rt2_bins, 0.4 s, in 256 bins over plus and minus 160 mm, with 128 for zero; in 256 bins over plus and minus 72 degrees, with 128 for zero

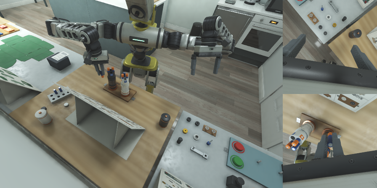R 376 -149 211, -2 8 -100, 28 -96 -8, 13. L 337 373 304, 45 16 -88, 34 -94 0, 110. Base. Camera 901 140 704, -65 -7 -75, -19 98 7

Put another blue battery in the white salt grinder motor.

0 109 201 152 130 129 143 237 128 128 128 128 128 128 0 128 128 128
